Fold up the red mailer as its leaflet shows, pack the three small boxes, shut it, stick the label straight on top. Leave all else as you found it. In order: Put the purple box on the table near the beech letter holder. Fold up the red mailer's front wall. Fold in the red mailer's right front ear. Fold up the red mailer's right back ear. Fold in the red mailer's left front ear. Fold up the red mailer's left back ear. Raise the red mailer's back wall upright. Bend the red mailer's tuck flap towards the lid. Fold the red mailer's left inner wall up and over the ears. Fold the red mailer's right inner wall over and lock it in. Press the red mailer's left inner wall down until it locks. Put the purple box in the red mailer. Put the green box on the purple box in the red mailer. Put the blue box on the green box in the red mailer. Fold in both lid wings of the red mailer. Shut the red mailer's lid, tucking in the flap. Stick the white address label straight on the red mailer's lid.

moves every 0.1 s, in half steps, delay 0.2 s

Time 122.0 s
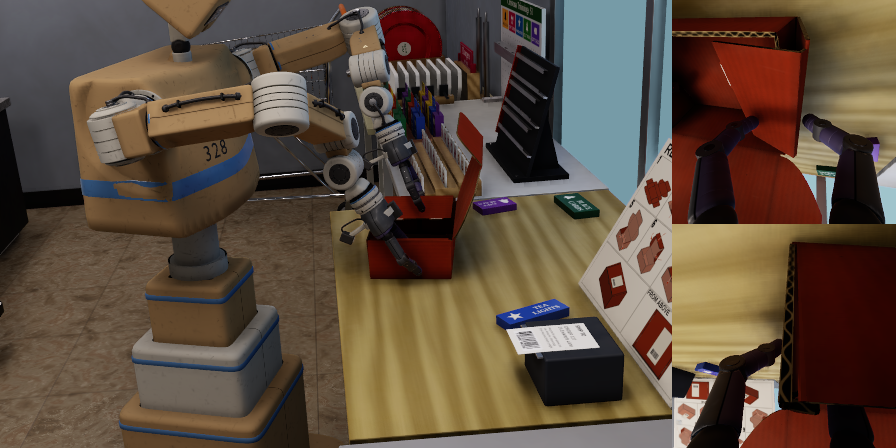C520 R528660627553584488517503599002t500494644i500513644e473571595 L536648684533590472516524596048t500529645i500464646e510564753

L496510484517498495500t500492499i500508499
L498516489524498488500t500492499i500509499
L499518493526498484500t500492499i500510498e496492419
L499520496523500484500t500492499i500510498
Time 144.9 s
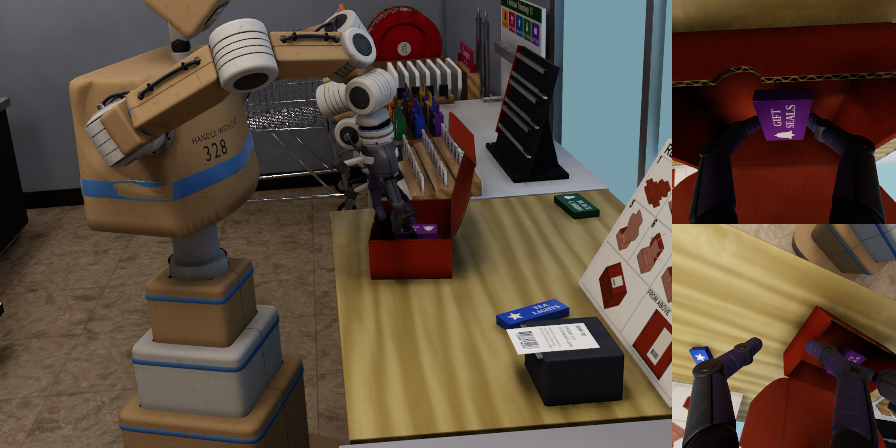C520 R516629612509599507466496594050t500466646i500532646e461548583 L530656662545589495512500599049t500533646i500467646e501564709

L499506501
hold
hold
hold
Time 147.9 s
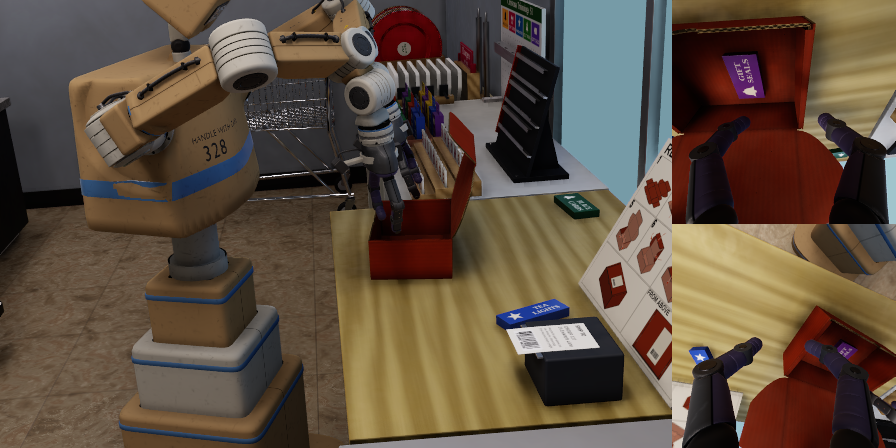C520 R516629612509599507466496594050t500466646i500532646e461548583 L535634685530595496513500599080t500548646i500452647e504548737

L545494628503494521500e499506581
L555496618502492514500e497506555
L570498599503492506500
L588502580503492497500
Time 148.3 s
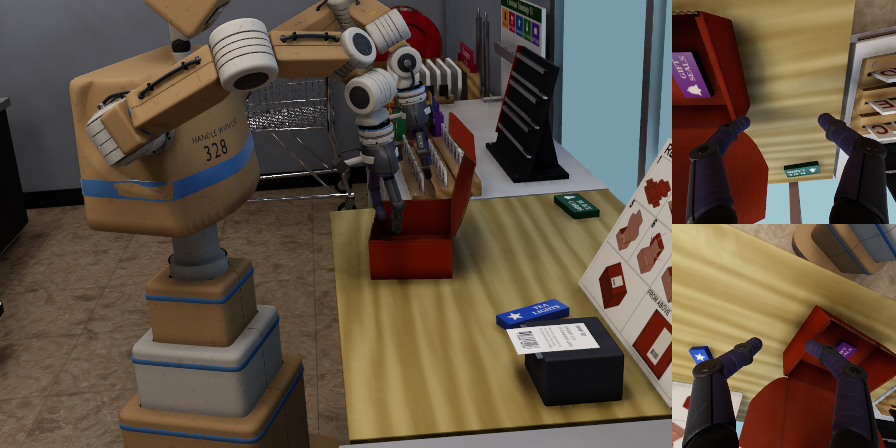C520 R516629613509599507466496594050t500466646i500532646e461548583 L545634711515599498509501600080t500548646i500452647e504549756

L604506556502490487500
L599506536501490483500
L578506523501492483500
L543502511502496487500
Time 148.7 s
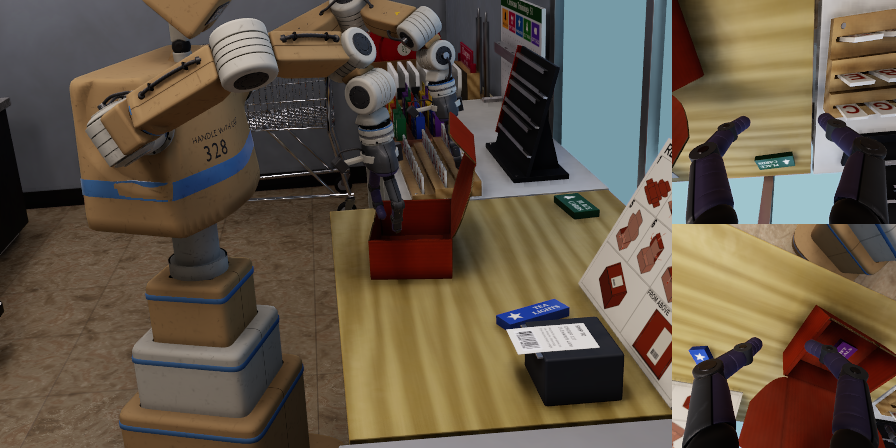C520 R516629613509599507466496594050t500466646i500532646e461548583 L565635725519598499502501600080t500548646i500452647e506554755

L517498503
hold
hold
L497498497
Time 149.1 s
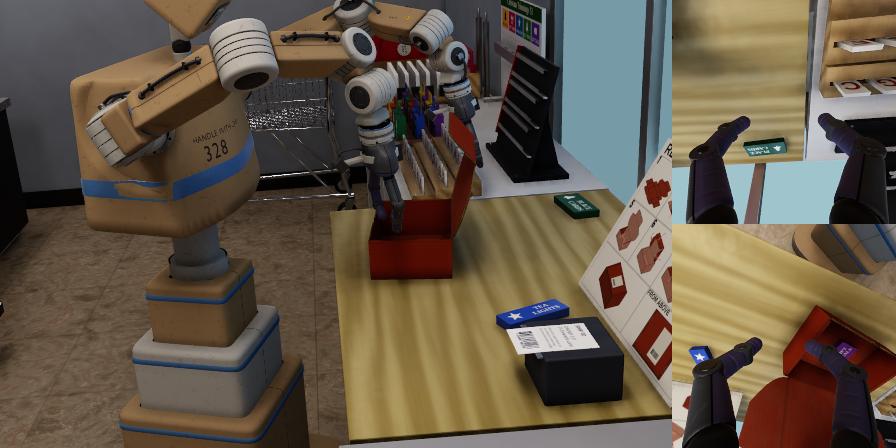C520 R516629613509599507466496594050t500466646i500532646e461548583 L572636727524597500500500600080t500548646i500452647e507555753

L496498501
L490498507500498500500 B502500498
L484496515 B505499495
L479498522500496500500 B507498492
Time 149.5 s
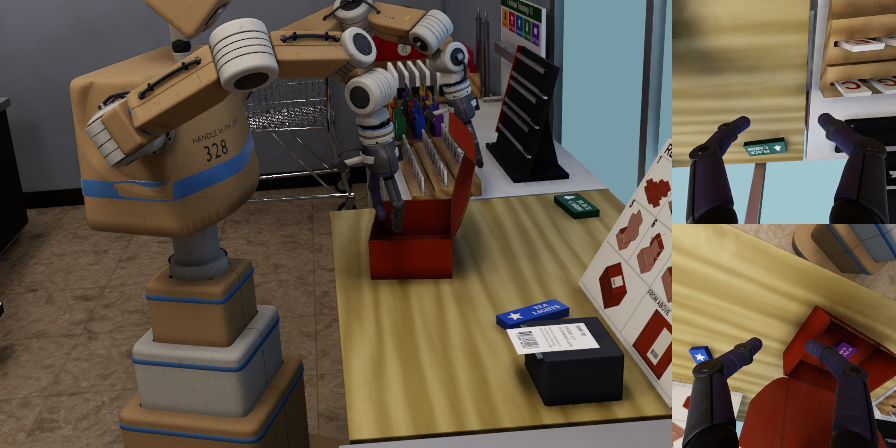C520 R516629612509599507466496594050t500466646i500532646e461548583 L571636727525597500500500600080t500548646i500452647e507555754

L473498530500496500500 B509498489
L468496536500496500500 B511498487
L462496541500494500500 B513497486
L460496545500494500500 B515497484
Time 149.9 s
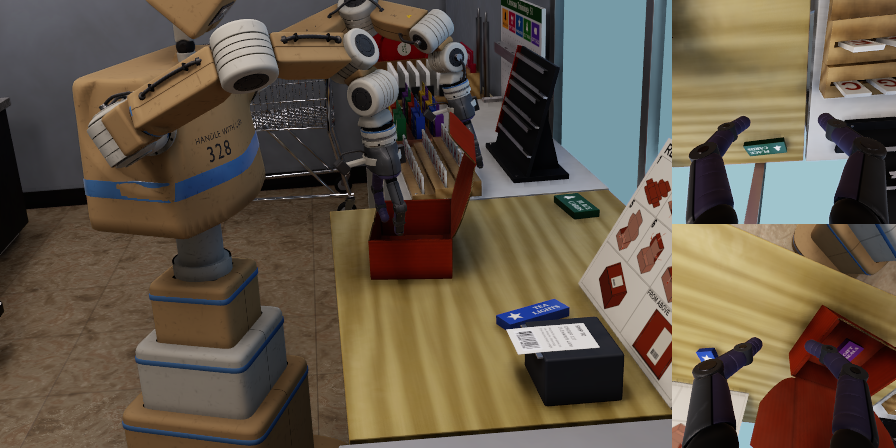C520 R517629608509599507469496595050t500466646i500532646e462548580 L572636727525597500501500600080t500548646i500452647e511554758

L459498547500494500500 B515497483
L457498551500492500500 B516497483
L454496551501492501500 B516497483
L456496549501494501500 B516497483
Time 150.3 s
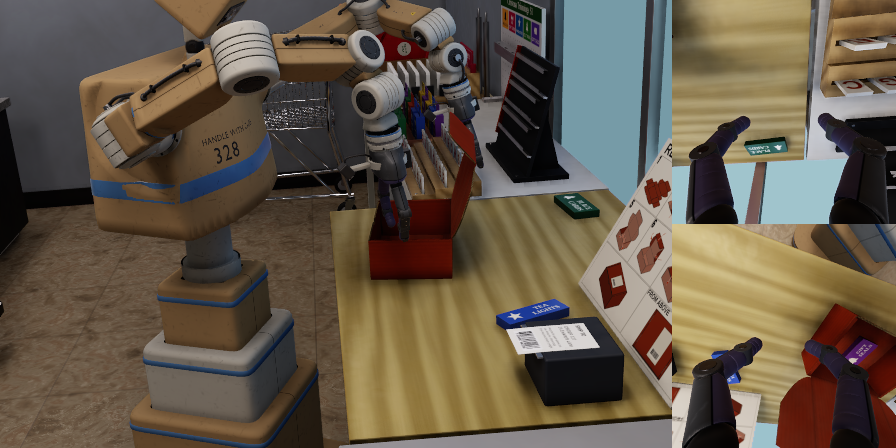C520 R519629600509599507474496596050t500466646i500532646e463548575 L572636727525597500500500600080t500548646i500452647e516554763

L460498545500494500500 B515497483
L463496543500494500500 B514497485
L465496538500494503500 B512497486
L471498533501496501500 B510497488
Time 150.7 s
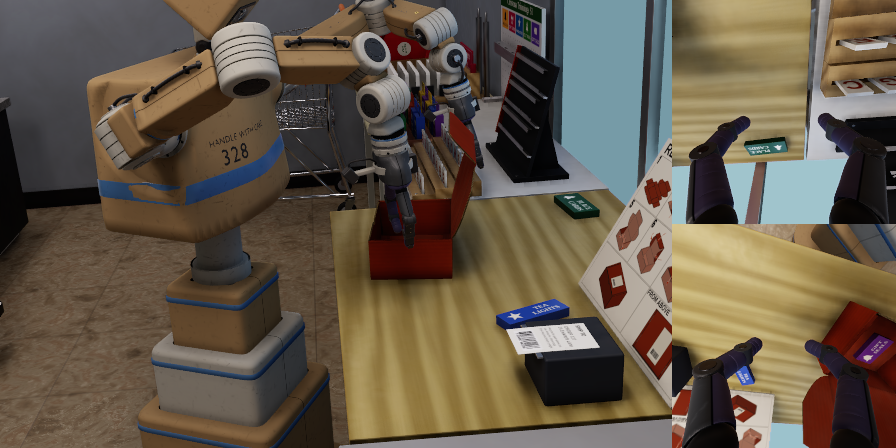C520 R521629592509599506478496598050t500466646i500532646e463548570 L572636726525597499501500600080t500548646i500452647e521555767

L476496525500496500500 B508498491
L480496519 B506499493
L488496511 B504500496
R497498500
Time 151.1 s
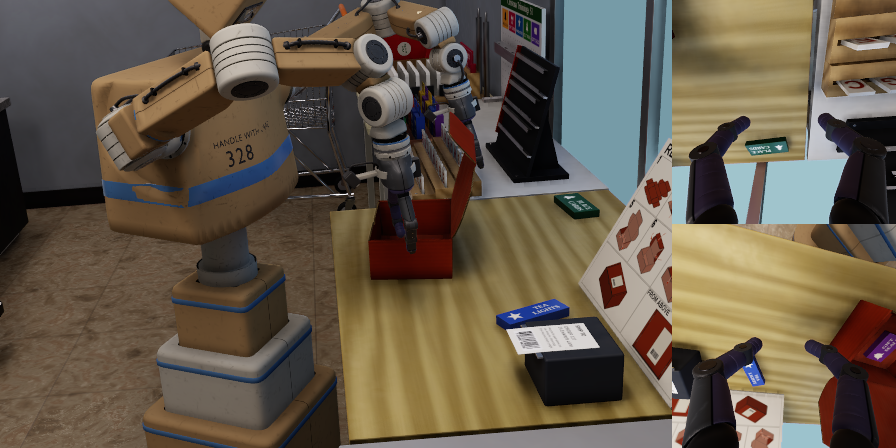C520 R522629587510599506481496598050t500466646i500532646e463548567 L572636726525597499501501600080t500548646i500452647e524557768

hold
L496498498
hold
hold
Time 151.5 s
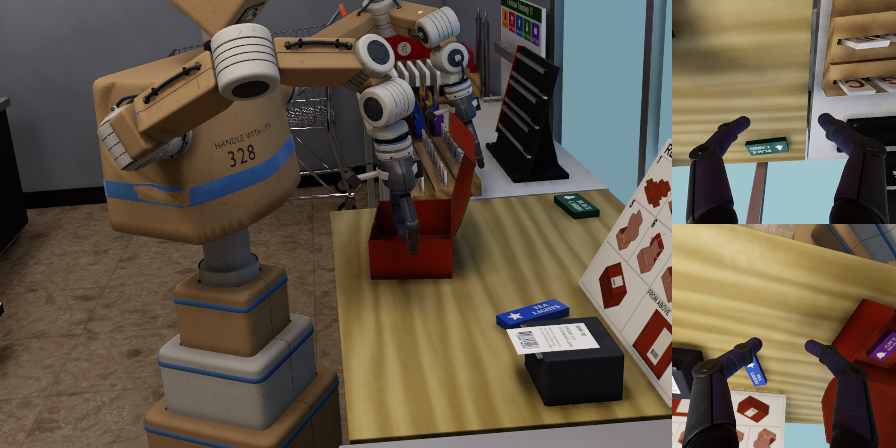C520 R522629587510599506481496598050t500466646i500532646e463548566 L572636726525597499501500600080t500548646i500452647e524557768

L519502494500498494500t500503500i500498500
L543506487500496489500t500514500i500486500
L577514480502494482500t500526500i500474500
L604520474502492476500t500530495i500468494
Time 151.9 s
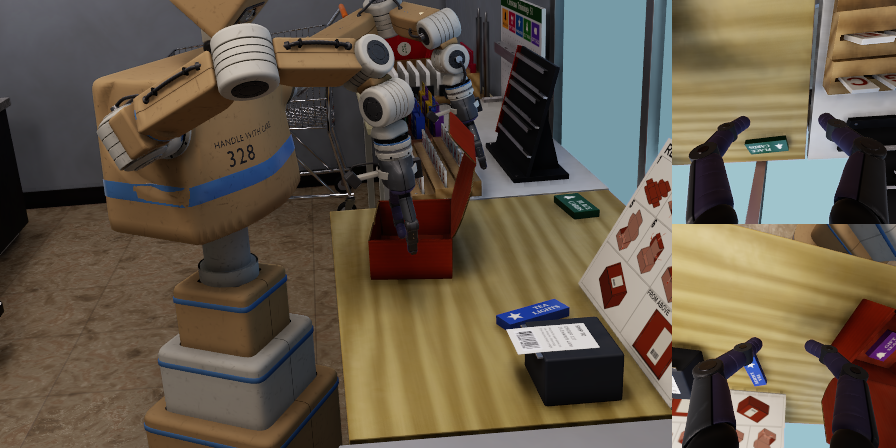C520 R522629587510599506481496598050t500466646i500532646e463548566 L576637725528596500500500600088t500553646i500448647e526558766

L617524467501490472500t500521494
L622528463501490469500t500509496e545548428
L618532459502490470500t500504498e542558419
L605538457501490475500t500503499e537552408
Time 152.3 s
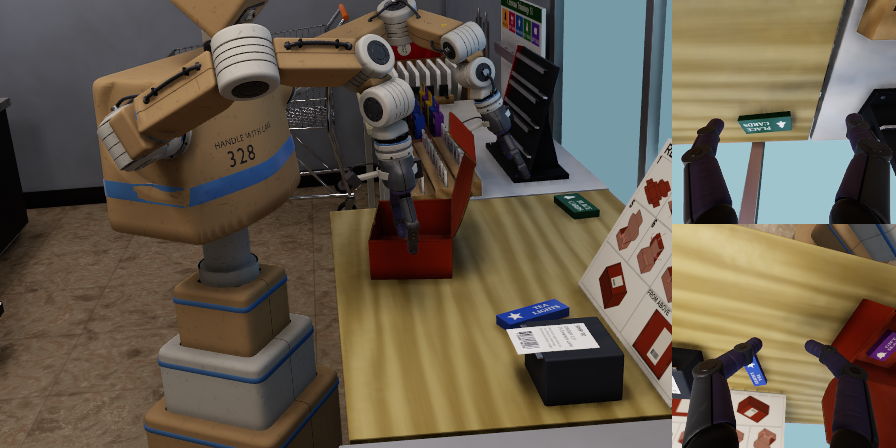C520 R522629587510599506481496598050t500466646i500532646e463548566 L601642719544590504493499600126t500582641i500418642e534563753

L581530460501492477500t500502499e527544417
L555520471501494483500
L526510484
hold
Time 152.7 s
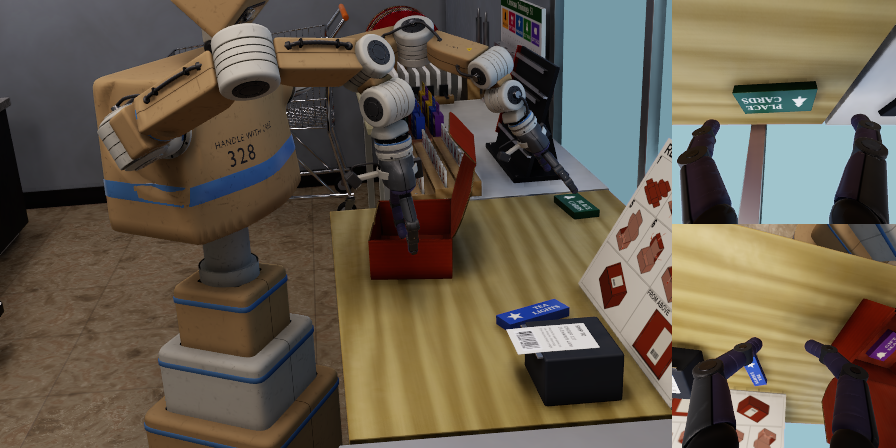C520 R522629587510599506481496598050t500466646i500532646e463548566 L619650711555583508487499599126t500585640i500417641e539572738

hold
hold
hold
hold
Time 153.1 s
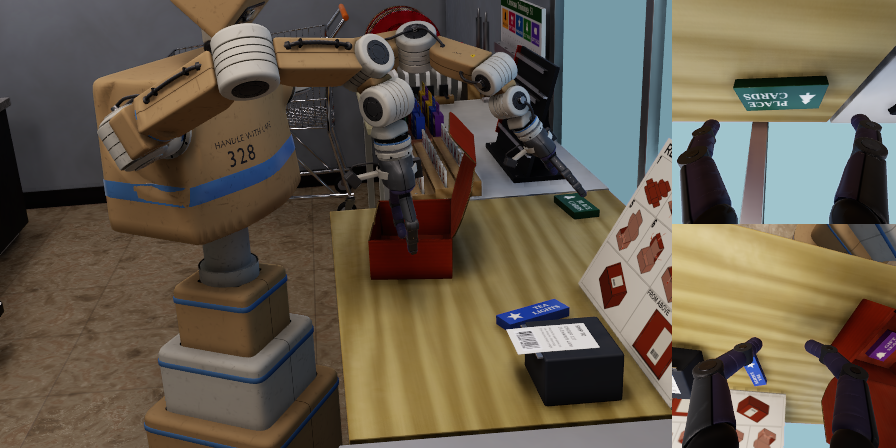C520 R522629587510599506481496598050t500466646i500532646e463548566 L620650711557582508487500599126t500585640i500417641e540573737

L496494498
L494494497
hold
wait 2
L503508500t500495503i500505503
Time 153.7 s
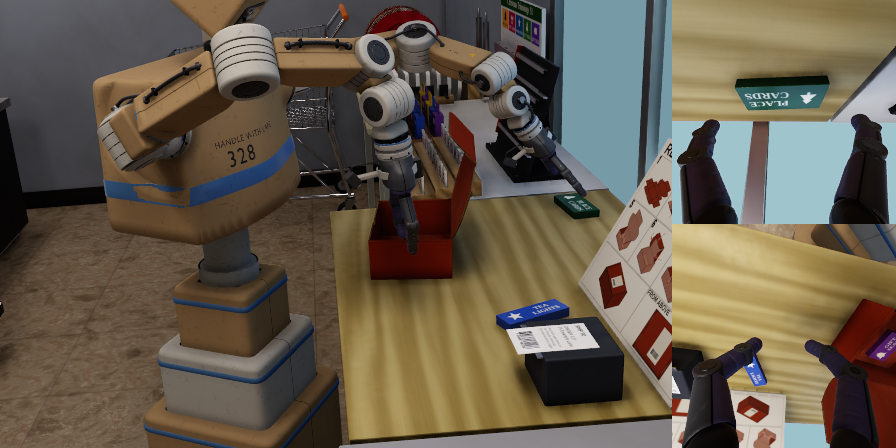C520 R522629587510599506481496598050t500466646i500532646e463548566 L620650710557582508487500599126t500585640i500417641e539572737

L509524497t500484507i500522508
L513542496t500493503i500508503
L514550498t500484506i500524507
L507542499t500505498i500491497
L500528500i500490497
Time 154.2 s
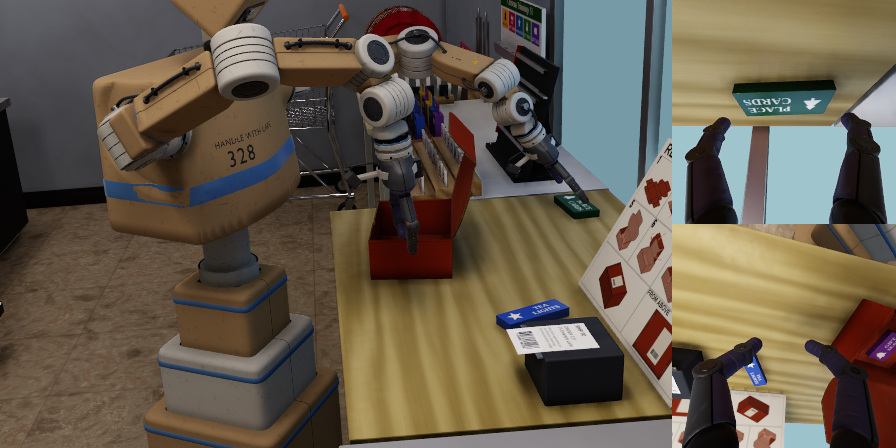C520 R522629587510599506481496598050t500466646i500532646e463548566 L623657710556582508487500599126t500574645i500430646e540579732

L496514501t500510496i500485495
Lt500504498i500494497
Li500498499
hold
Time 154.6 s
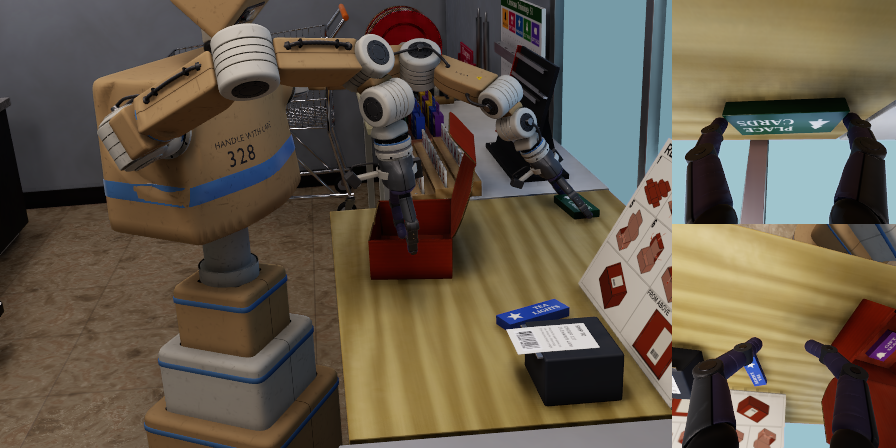C520 R522629587510599506481496598050t500466646i500532646e463548566 L624662710557582508487500599126t500579643i500422644e540582731

Lt500499500
hold
Lt500486503i500512503
Lt500488503
Li500509502
Lt500506500i500504501
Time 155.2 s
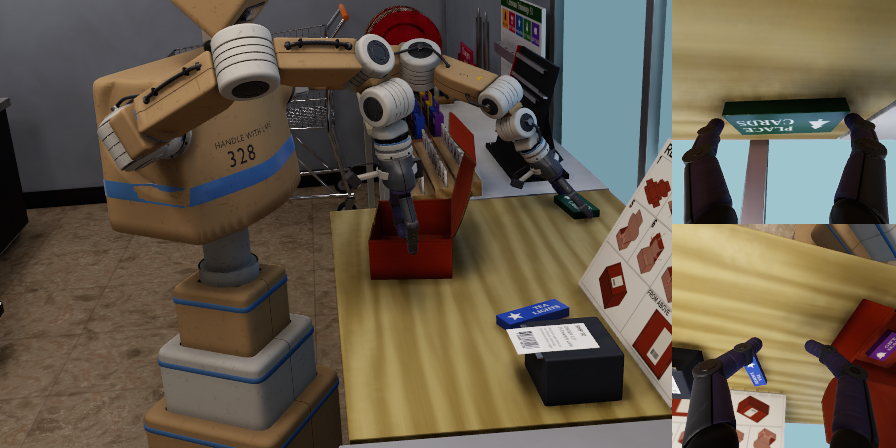C520 R522629587510599506481496598050t500466646i500532646e463548566 L624662710557582508487500599126t500572645i500426645e540582731

Lt500505501i500509503
Lt500498502i500518504
Lt500485505i500527503
Li500523502
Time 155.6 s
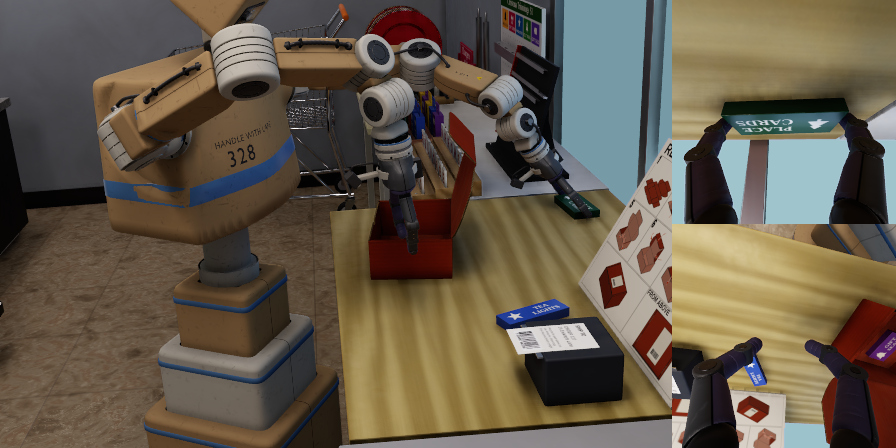C520 R522629587510599506481496598050t500466646i500532646e463548566 L624662710557582508487500599124t500574646i500434647e540582731

L496492501t500485505
L497482500
L487464504
L470446514500502503500
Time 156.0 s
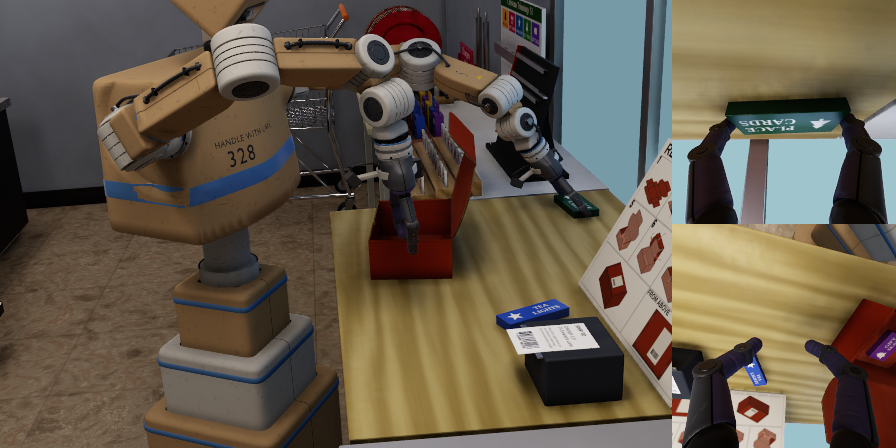C520 R522629587510599506481496598050t500466646i500532646e463548566 L624661710557582508487500599120t500573647i500437648e540581731

L445432529500504508500
L422424543498506513500
L402428547498506518500
L389438548498508524500
